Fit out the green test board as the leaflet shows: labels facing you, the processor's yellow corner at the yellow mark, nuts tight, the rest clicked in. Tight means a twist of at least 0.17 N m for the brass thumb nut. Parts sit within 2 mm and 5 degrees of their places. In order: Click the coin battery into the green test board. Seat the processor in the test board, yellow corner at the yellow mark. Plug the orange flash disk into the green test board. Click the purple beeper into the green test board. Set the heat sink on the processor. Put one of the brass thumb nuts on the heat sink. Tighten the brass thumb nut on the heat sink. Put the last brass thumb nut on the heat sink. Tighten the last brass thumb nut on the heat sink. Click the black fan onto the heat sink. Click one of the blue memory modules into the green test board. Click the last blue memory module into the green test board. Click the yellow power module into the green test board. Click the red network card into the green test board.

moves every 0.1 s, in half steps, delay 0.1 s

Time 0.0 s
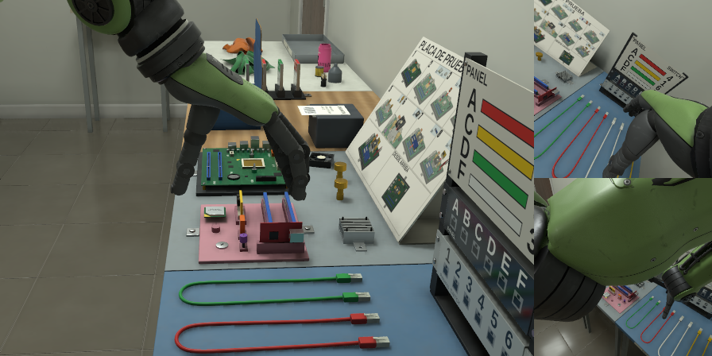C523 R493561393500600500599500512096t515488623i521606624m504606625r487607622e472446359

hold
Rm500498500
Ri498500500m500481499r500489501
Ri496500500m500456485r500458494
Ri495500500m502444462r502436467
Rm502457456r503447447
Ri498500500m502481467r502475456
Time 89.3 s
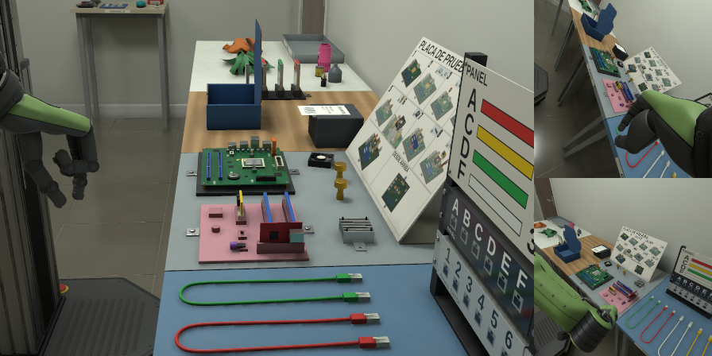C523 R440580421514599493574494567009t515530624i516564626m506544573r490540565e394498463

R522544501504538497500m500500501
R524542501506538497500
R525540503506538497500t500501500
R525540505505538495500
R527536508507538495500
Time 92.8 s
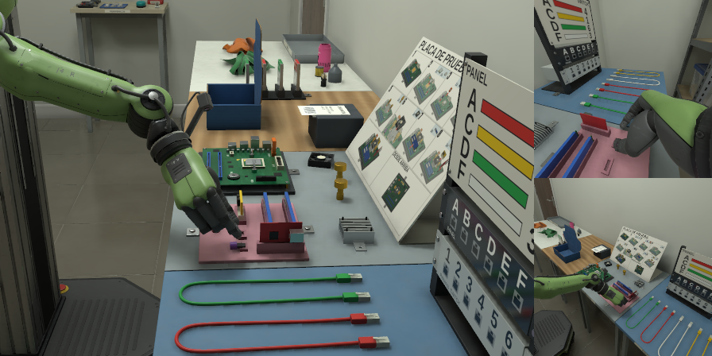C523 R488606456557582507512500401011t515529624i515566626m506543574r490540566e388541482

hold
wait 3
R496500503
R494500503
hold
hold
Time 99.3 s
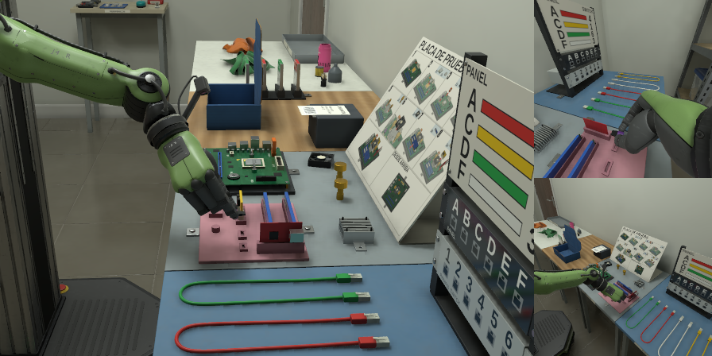C523 R487600458554584509519498402000t516535623i516557625m506544566r490542558e387534481

R493506525485466512500
R494506527485466512500
R494504527483464510500
R492504527483464510500
R490504528483464510500
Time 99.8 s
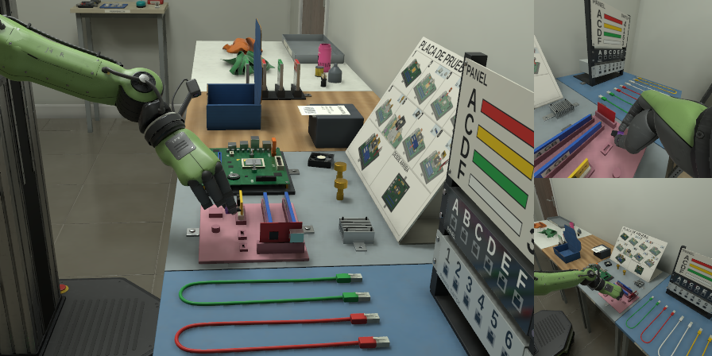C523 R485601464542590511548488413000t516535623i516557625m506544566r490542558e384532480

R490504528483466510500
R489504526483466508500
R489502526483466508500
R487502526481464509500
R486502528481464509500
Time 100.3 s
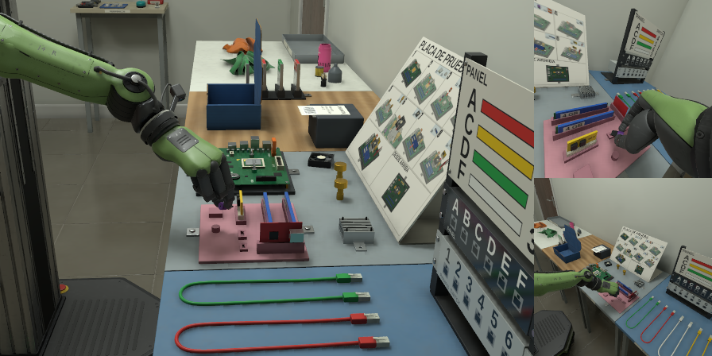C523 R482602471531595507573481434000t516535623i516557625m506544566r490542558e381530479

R486504528481466507500
R485502526483466506500
R487502526482466504500
R485500526480464505500
R485500526480464505500
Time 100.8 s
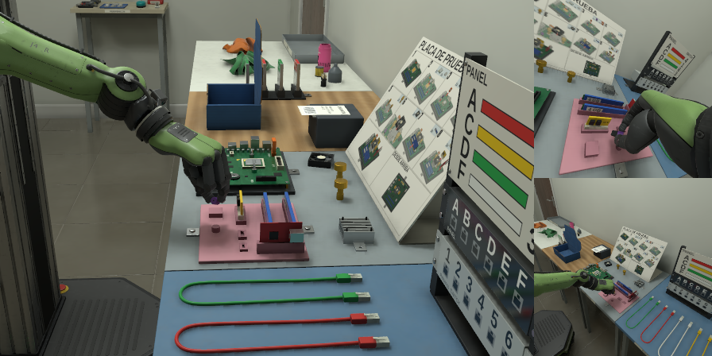C523 R478603477525597500590477463000t516535623i516557625m506544566r490542558e378529478

R485500526480466503500
R485500524480466503500
R485498526480466501500
R485498524480464501500
R485498526482466498500
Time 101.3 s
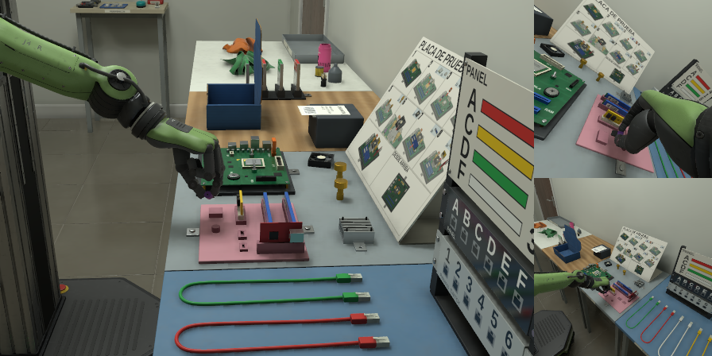C523 R475603483524596490597475497000t516535623i516557625m506544566r490542558e376526477

R483498526482466498500
R483496526480466499500
R485496524479466497500
R485496526479466497500
R485494526479466495500
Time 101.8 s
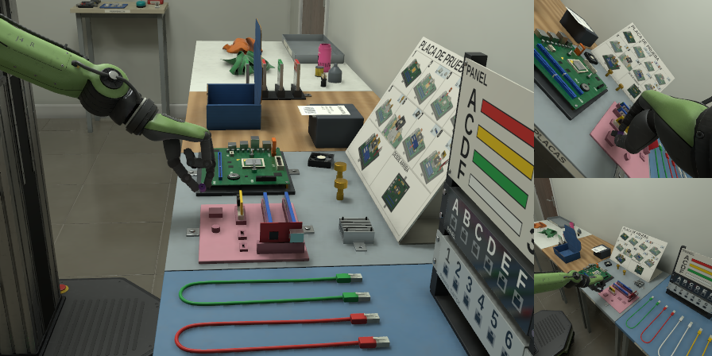C523 R471602489531593481592476531000t516535623i516557625m506544566r490542558e374524476

R483494526481466494500
R483494526481466492500
R483492526481466492500
R483492526481466492500t501503499
R486490528481466490500
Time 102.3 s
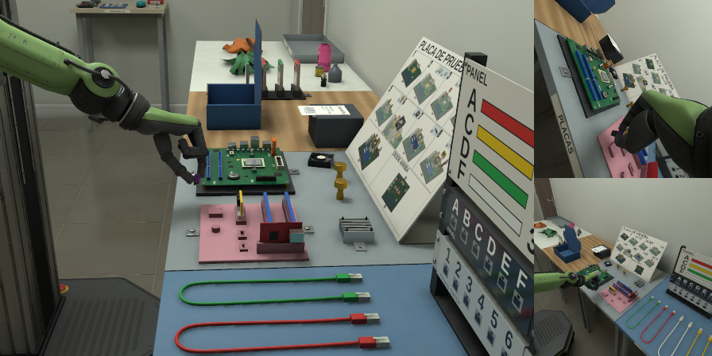C523 R468601496542587476576480561000t516535623i516557625m506544566r490542558e372521475

R484490528480466488500
R484488528480468488500
R484488528480468488500
R484488530482468486500
R484488530482466486500
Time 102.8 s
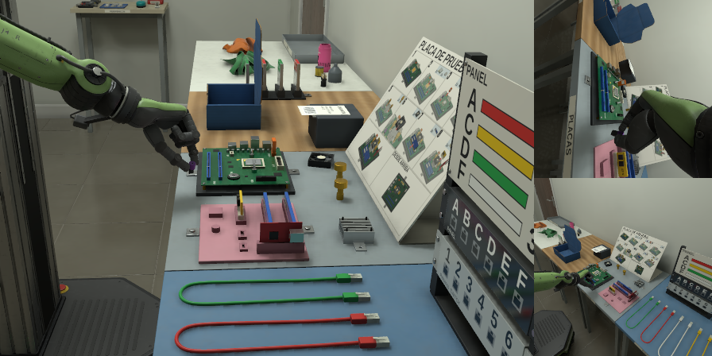C523 R464597503558578476553486584000t516535623i516557625m506544566r490542558e369519474

R484486530482468486500
R484484530484468484500
R484482530483468482500
R483484526486472484500t500503500
R487486522488480487500
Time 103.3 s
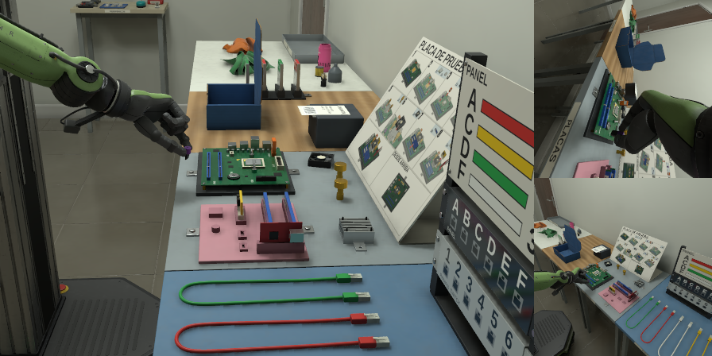C523 R461593512574565484525495597000t516535623i516557625m506544566r490542558e368516473

R492492513493488491500
R497496506i501496499
Rt500504499
hold
Ri500496499
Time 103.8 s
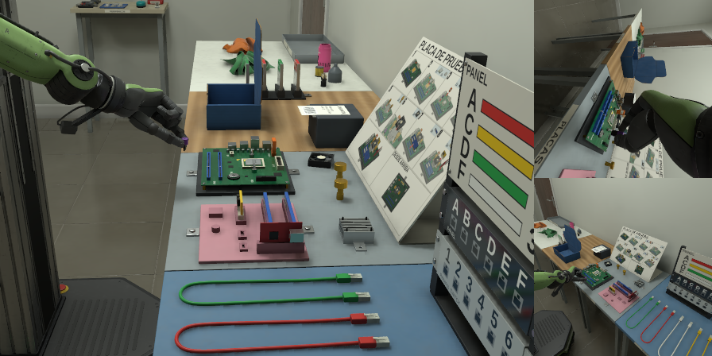C523 R460592514579560487518498598000t516535624i516557625m506544566r490542558e367516473

B500500506
B500500520
B500500538
B500500554
R502498502 B500500565
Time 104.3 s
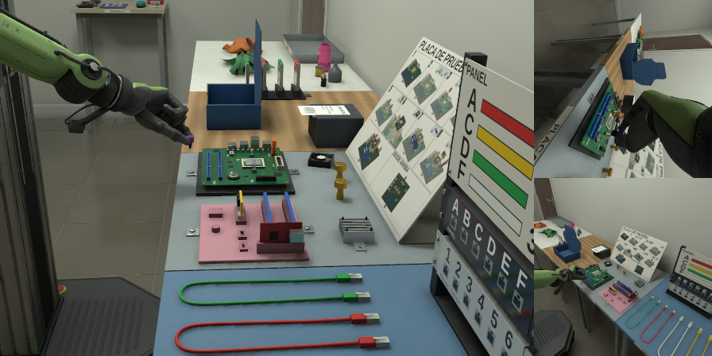C523 R464592520579560492511498599000t516535624i516557625m506544566r490542558e378516473

B500500570
R500498502 B500500569
B500500563
B500500552
B500500536
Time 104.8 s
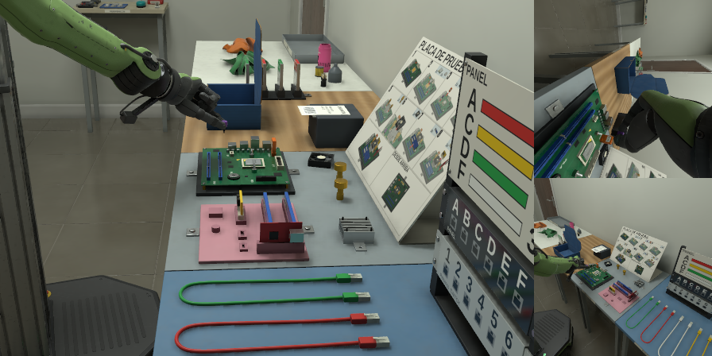C523 R478591545579561511487498599000t516535624i516557625m506544566r490542558e404515478

B500500517
R498500498
R497502496
hold
R500500500
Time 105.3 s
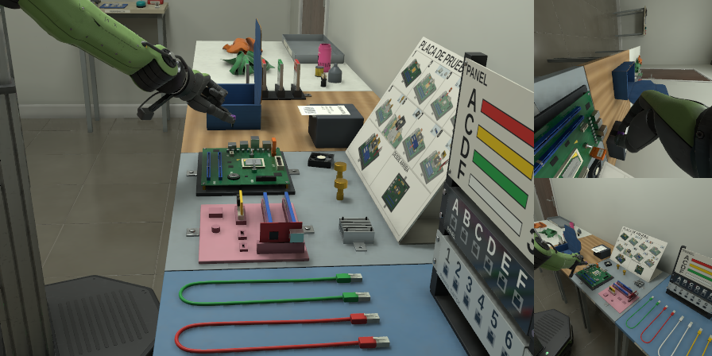C523 R479592550578561515483498598000t516535624i516557625m506544566r490542558e407516479

hold
hold
hold
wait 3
R500504500
R500518500e500518500
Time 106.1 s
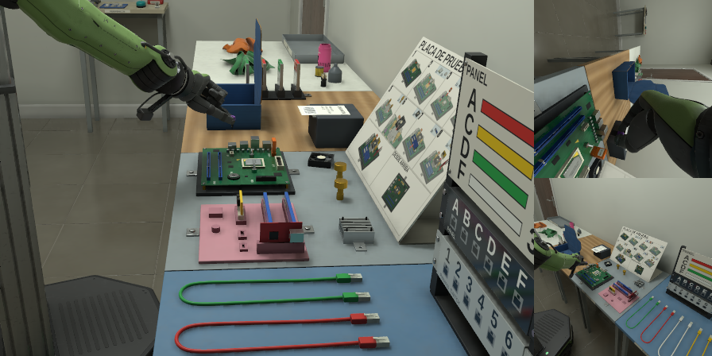C523 R479592550578561515483498599000t516535624i516557625m506544566r490542558e407516479

R500536500e498536500
R500548502e496548501
R500550502e496550501
R500546502e502546500
R500534502e504532499
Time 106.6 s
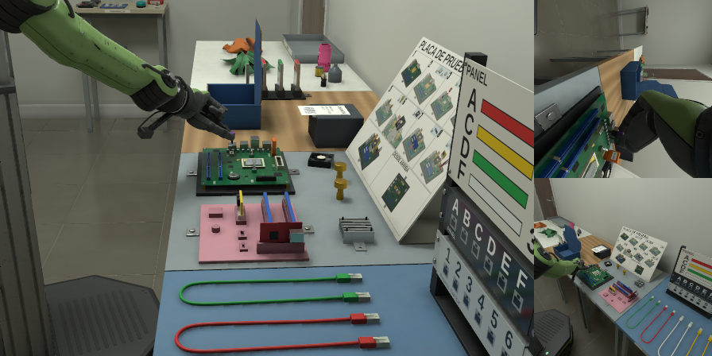C523 R479603549578560515483498599000t516535624i516557625m506544566r490542558e407527480

hold
hold
hold
hold
hold
hold
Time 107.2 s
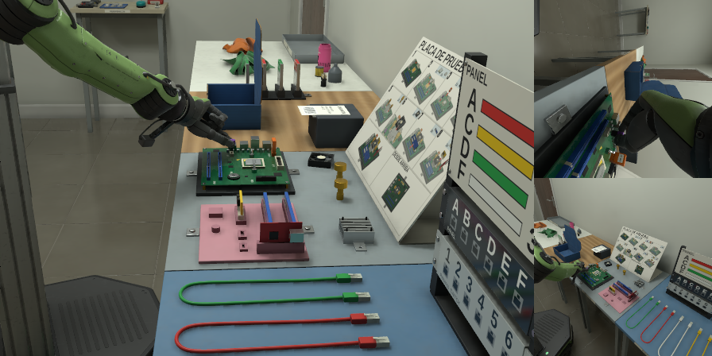C523 R479605550578561515483498599000t516535624i516557625m506544566r490542558e407529479

hold
R500500500
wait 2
R500502500
R500508500e500508500
R500512500e500512500
Re500510500
hold
R500500500
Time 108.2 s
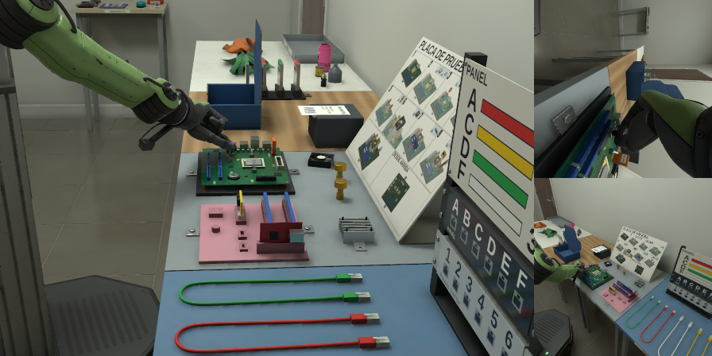C523 R479607550578561515483498599000t516535624i516557625m506544566r490542558e407530479

hold
hold
hold
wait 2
R500502500
R500506500
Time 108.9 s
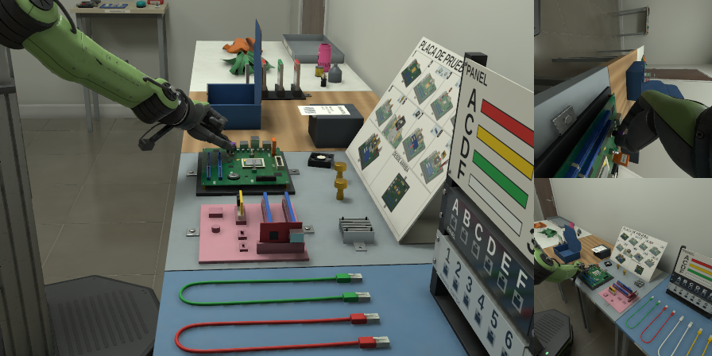C523 R479607550578561515483498599000t516535624i516557625m506544566r490542558e407530480

R500506500
Rt501504499i501495499
Rt501506498i501493498m500501500
R502502500t501507498i501492498m500501499r500501499
Rt502508498i502491497m500501498r500501498
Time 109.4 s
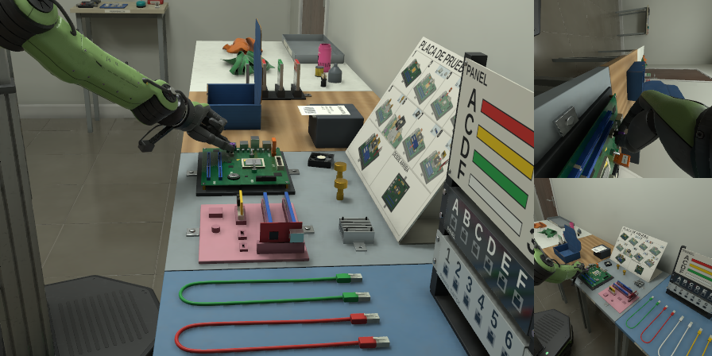C523 R479607550578560515483498599000t515536624i516557625m506544566r490542558e407531480

Rt502509497i502490496
Rt503511497i502489496m500500498
R502504500
hold
R502504498r500501499
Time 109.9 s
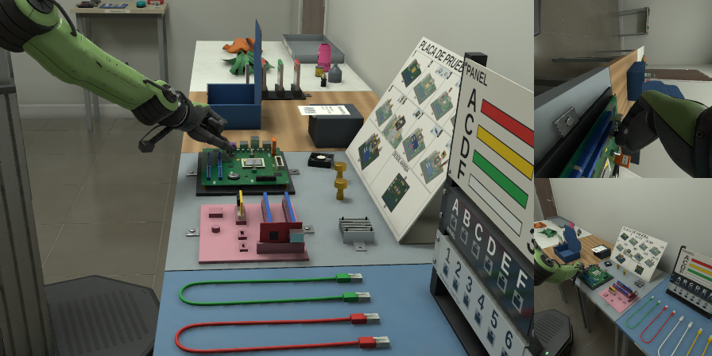C523 R479608550578560515483498598000t515536624i517555625m507545563r490543557e407532479

Rt503511496
hold
hold
hold
hold
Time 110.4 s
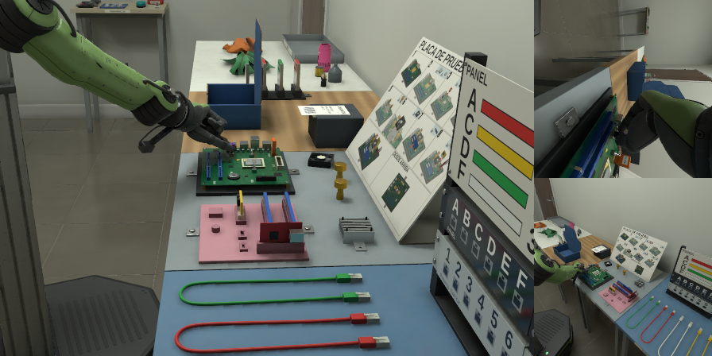C523 R479608550578560515483498598000t515537623i516556625m507545563r490544556e407532479

hold
Rt504510497
R502500498
hold
R502500498
hold
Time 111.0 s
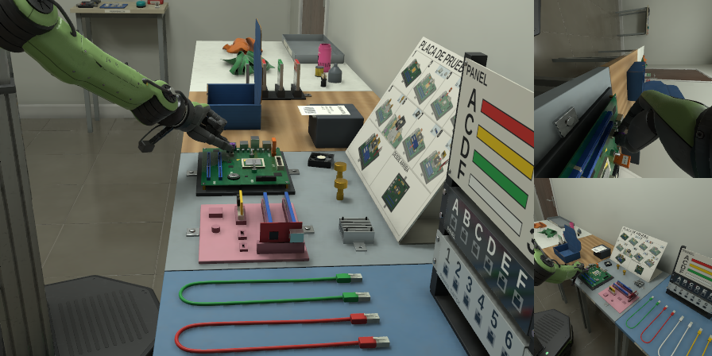C523 R479607550578560515483498598000t516536624i517555625m507545563r490544556e407531479

hold
R500500500
hold
Rt504510497i501492497
Rt503505499i500496499m500500501r500499501
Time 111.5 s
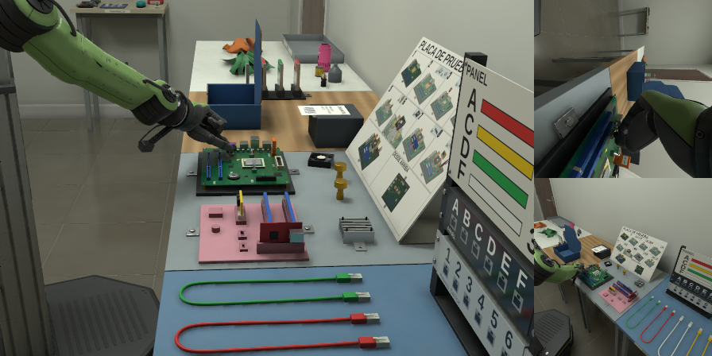C523 R479607550578560515483498598000t515536624i517555625m507545563r490544556e407531479

Rt502503499i500498499
Rt500501500i500499500m500500501r500500501
Rt499499500i500501500m500500499r500501499
R502500500t499498500i500502500m500500499
Rt500497500i500503500
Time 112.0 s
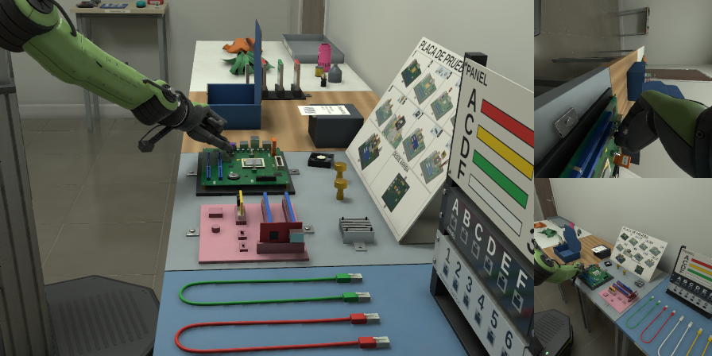C523 R479607550578561515483498598001t515535624i516557625m507545563r490544556e407531479

Rt500497500
Ri500502500
Ri500503500m500500502r500498503
Rt500499500i499503500m500500504r500499505
Rt500499500i499503500m500499504r500499505
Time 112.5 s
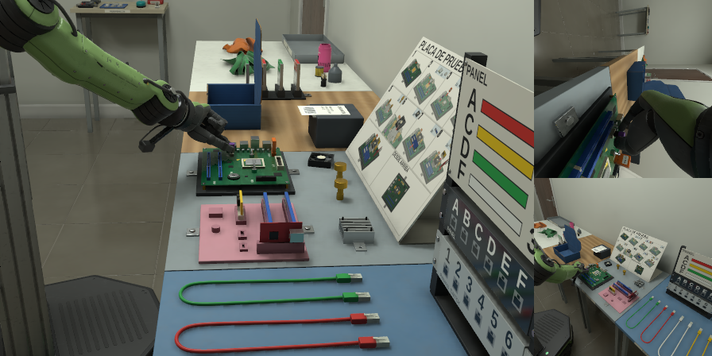C523 R479607550578561515483498599006t515532624i516560625m507545564r490543557e407531479

Rm500499507r500499505
Ri500501500m500500505r500499505
Rr500499504
Rm500500502r500499503
Rt500499500m499500502r500499502
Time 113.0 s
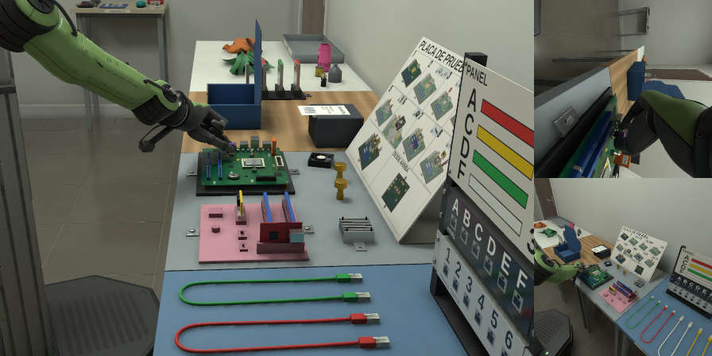C523 R479607550578561515483498599008t515531624i516563625m507544572r490541565e407531479

R500498500
R500488500m500500502e500488500
R500474500e500474500
R500464500e500464500
R498468500e498468500
hold
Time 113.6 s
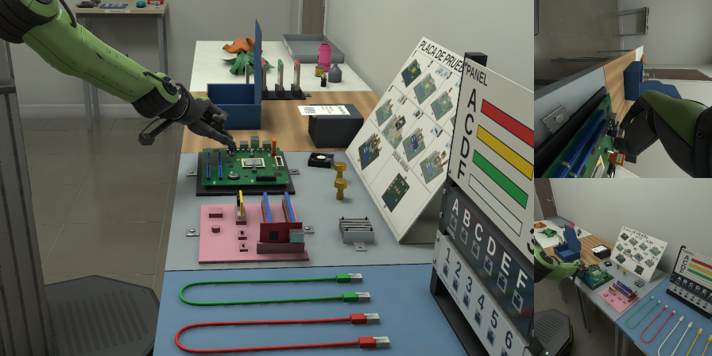C523 R479602550578561515483498599008t515530624i516563625m507543574r490540566e407525479

hold
hold
hold
hold
R504496497501500508500t500501500
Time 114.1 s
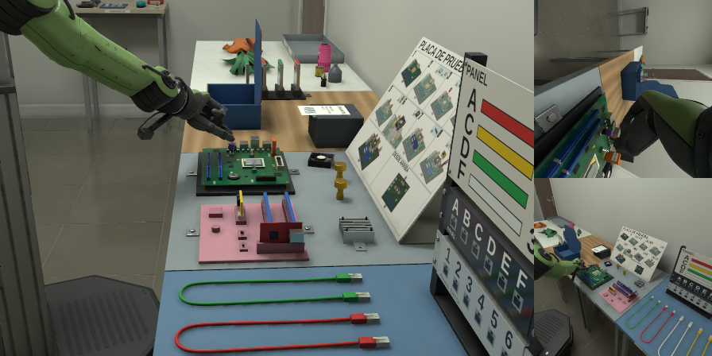C523 R479601550578561515483498599008t515530624i516563625m507543574r490540566e407525480

R505492495502502518500t500506499i500495499m500500499r500500499
R507490493502506528500t500501500i500499500m499500500r500499500
R509488493502508534500t500505499i500495499m500500499r500500499
R509486495501508536500t500499500i500501500m500500501r500500501
R508484497501510536500t500504499i500496499m500500499r500501499
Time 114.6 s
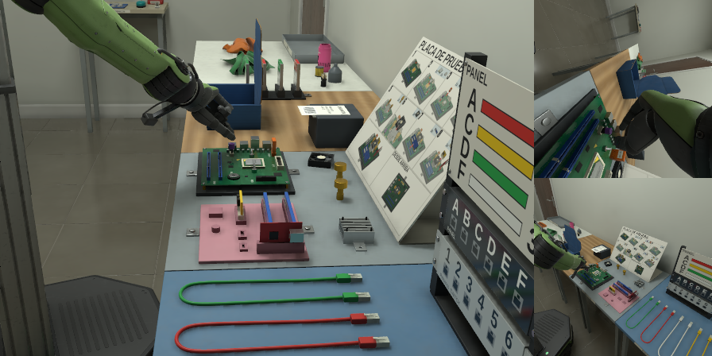C523 R480599548562577513489493599002t515534623i516560624m506543573r490540565e421514477

R506484501499512534500t500499500i500501500m500500501r500500501
R506484501497514535500t500504499i500496499m500500499r500500499
R505484505497514535500t501507498i501493498m500500497r500500497
R505482507497516535500t501509497i502491497r500500497
R503482510494516533500t500495502i499506502m500500502r500500501
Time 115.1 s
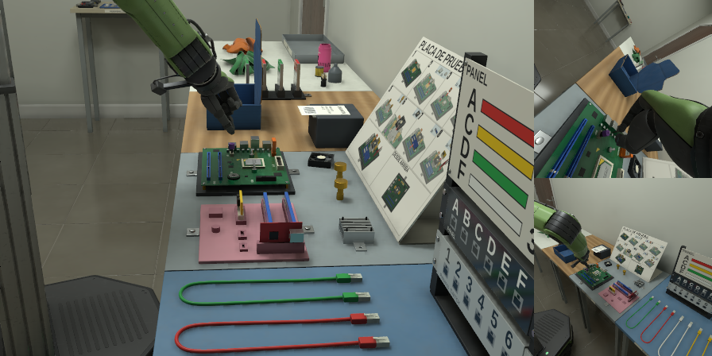C523 R481596549537593505503494600000t516540622i517553623m506543571r490540563e439498480

R504484512494518531500t499492503i499508503m500500502r500500503
R502488512495516525500m500500502
R501490510496512519500m500500501
R499494506497506510500
hold
